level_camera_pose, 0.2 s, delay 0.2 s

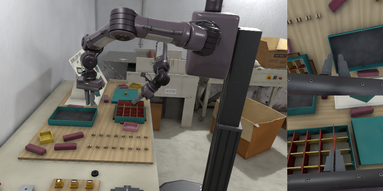R -21 532 1182, -70 71 -1, -2 0 100, 2. L -229 469 999, 0 100 0, -97 0 26, 13. Base. Camera 592, 2 38 92, 100 -6 0
R495633545430571499498500600002 L443617500500600500403500526013 B500500500

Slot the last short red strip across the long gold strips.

R495636545430571499498500600000
